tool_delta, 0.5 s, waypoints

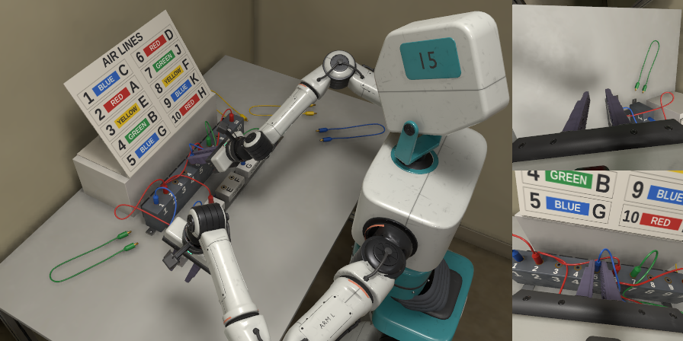R -174 1061 1069, -72 57 40, 49 0 87, 13. L -166 1016 651, -30 94 17, -82 -34 46, 36. Base. Camera 1173, 1 72 69, 100 -1 0

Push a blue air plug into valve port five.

R483500512500499500487 L500500500 B500500500
